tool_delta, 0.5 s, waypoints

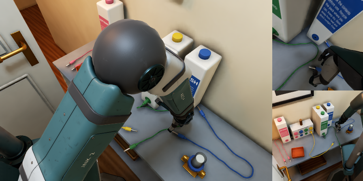R 161 708 332, -24 95 -18, 76 30 57, 23, tips 16 20 107, 17 73 108, 6 44 74. Base. Camera 760, -1 80 60, 100 1 0

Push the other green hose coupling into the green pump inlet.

R511467509538528556501t501500500i500500500m501500501 B500500500
